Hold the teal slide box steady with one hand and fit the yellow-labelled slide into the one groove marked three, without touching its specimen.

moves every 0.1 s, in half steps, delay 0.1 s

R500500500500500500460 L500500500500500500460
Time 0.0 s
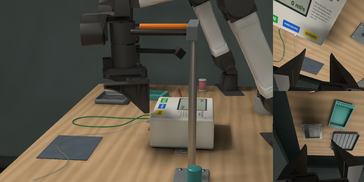C513 R501565657504600500502500400075 L504567509502600501502501400075

R499500503500504500460 L501496509499506503460
R498502504499512498460 L503490522497514507460
R499504506499520498460 L506484540495524511460
R498504508499528498477 L507480556493532515474
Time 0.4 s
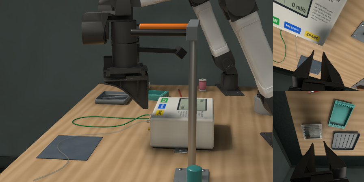C513 R501565658504600499497499400020 L504566511500600500497500400016

R498506511499532498500 L509480566492538517500
R496508512498534497500 L510482568494540519500
R496510512498536497500 L512484567494540519500
R498510511496534498500 L510484568491538518500
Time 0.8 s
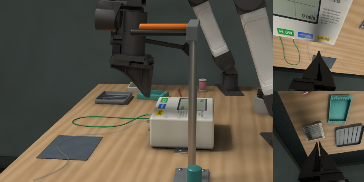C513 R501565660505600497477499403005 L505563524489599497473494404000

R497510509496534498500 L511484570491538518500
R497510509498534497500 L513488571491540518500
R495510511498534497500 L511490570494540519500
R498510511496534498500 L511492570494540519500
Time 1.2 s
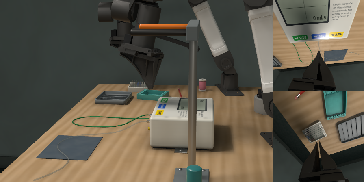C513 R500567661505600495457498410005 L507560537477597496451485414000

R498510511496534498500 L509492569494540519500
R497510509498534497500 L509492569491540518500
R497508509498536497500 L508492572491540518500
R497508509496536498500 L509494574491540518500
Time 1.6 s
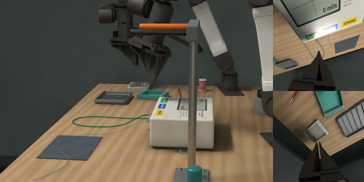C513 R499568663505600492438497422005 L509559550465594499433475430000

R497508509496534498500 L509496574494540519500
R497506509496534498500 L510496571494540519500
R497506509498534497500 L513498571494540519500
R500506510498534497500 L514498573492540520500
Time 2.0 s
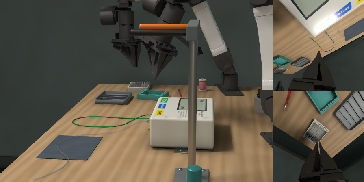C513 R499570665505599489422497437005 L511559564455589506421464450000

R498506508497534499500 L513500571492540520500
R498506508497534499500 L510500571492540517500
R497506509497534499500 L511504573492540517500
R497506509497534499500 L514510573491540518500
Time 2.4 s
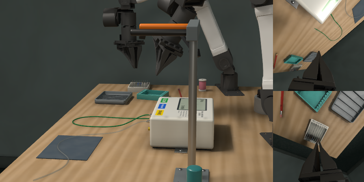C513 R499571667504599487412498453005 L513559576448584513417454470000

R498506508497536499500 L514514573491540518500
R498504508499536498500 L513516571490540517500
R498504508499534498500 L511516573491540518500
R498506508497534499500 L511518573491540518500
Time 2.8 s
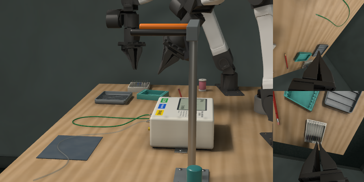C513 R498573668502599485403499477005 L515560591443578525419442497000

R498508508496534498500 L511520570491540518500
R498508508496534498500 L511524570491540518500
R498506508497530499500 L512528567491538518500
R499504506498524501500 L512532567491538518500
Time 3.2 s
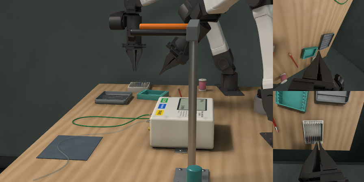C513 R498575670500599483400500498005 L518563605442573536428433520000

R498502504500516500500 L514536566491540518500
L514540566492540517500
L513540554493534515500
L510534539493528512500
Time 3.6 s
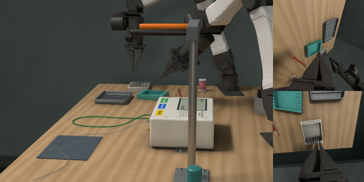C513 R498575670500599483400501506005 L520569617444568547444427538000

L509524523496518508500
L505514511
L503510505498504501500
hold
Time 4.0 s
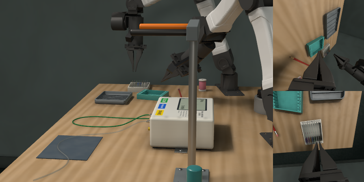C513 R498575670499599483400501506005 L521572621445566551452425545000

hold
R498502504498502501500 L501510504
R495510506497504499500 L500514510498502501500
R491518508496506498500 L501520516
R491526508497508495500 L499526516499502503500
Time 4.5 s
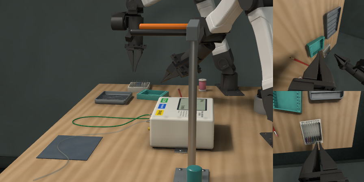C513 R497575671499598482400500507005 L521573621445566551452425546000

R493528507494510495500 L499530516498502504500
R495528503494510495500 L499534513
R497526499495510496500 L499532506
R501522497 L498526501
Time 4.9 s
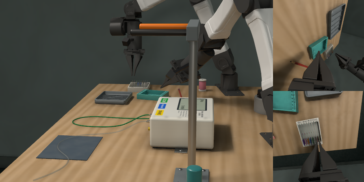C513 R496580672501598479401504513005 L521579624445566551453425547000

R502516499498504497500 L502518499497500499500
hold
L502510499
hold
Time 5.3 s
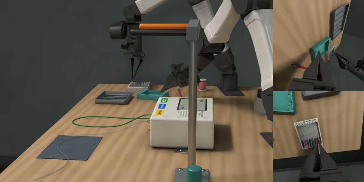C513 R496583672502598478401506515005 L520581624445566551453425547000

hold
L499504503500500500500
R496502501498502501500 L500510510504496502500
R491502501501502502500 L500516517508494504500
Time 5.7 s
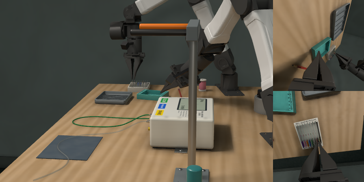C513 R496583672502598478401505515005 L521582624445566551453425547000

R494506499 L497520514507494503500
R498510501 L496520505
R502514499 L497520499
R502516499499500498500 L502526499
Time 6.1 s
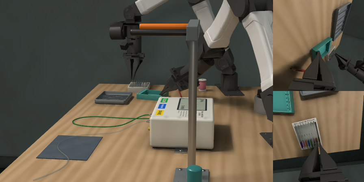C513 R495583672501598479401504516005 L520584626442563552453422542000

R502516499 L502532496
R502514496 L504536492
hold
R502506499
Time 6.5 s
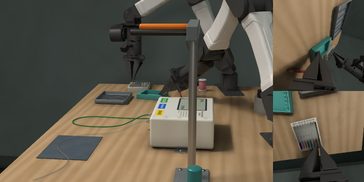C513 R496585672501598479401505515005 L519584627441560554454420539000

hold
hold
R499504498500500500495
hold
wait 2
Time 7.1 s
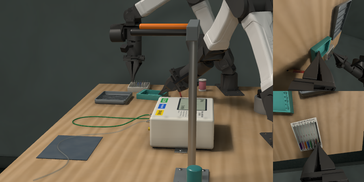C513 R496585672501598479401505516000 L519584627441560554454420539000

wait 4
R498492501
R496480505501500502500
R495470503
R495466503
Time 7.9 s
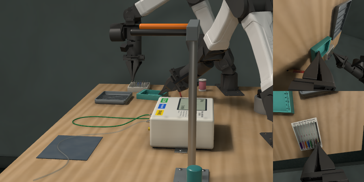C513 R496584672502598479401505516000 L519584627441560554454420539000

R495462503
R498460504
R499464496501490504500
R504474485501480504500
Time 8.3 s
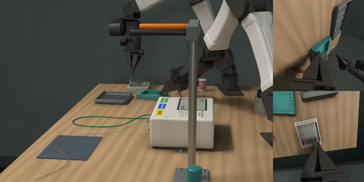C513 R495579672501598479401505516000 L519584627441560554454420539000

R507482475499470503500
R510486462501464502500
R508488456501460504500
R510494454501460504500
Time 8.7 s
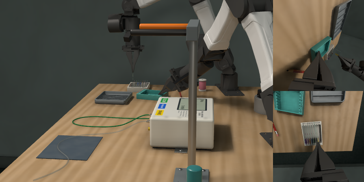C513 R497575668503598479400503499000 L519584627441560554454420539000

R511494459501460504500
R511492459502460503500
R512492458502460503500
R511494456499460503500
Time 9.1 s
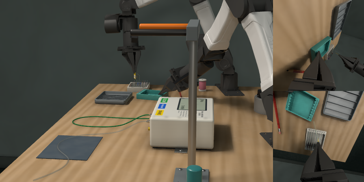C513 R499575660507598480404502474000 L519584627441560554454420539000

R511496456499460503500
R509496457501460504500
R511500456501460502500
R511502456501460502500
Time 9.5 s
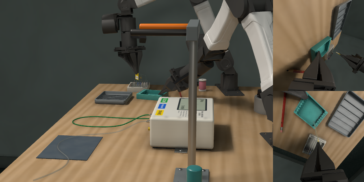C513 R500574653509598482412500453000 L519584627441560554454420539000

R511502456501460502500
R511502456499458503500 L506536484
R511504456499458503500
R511504459501460502500
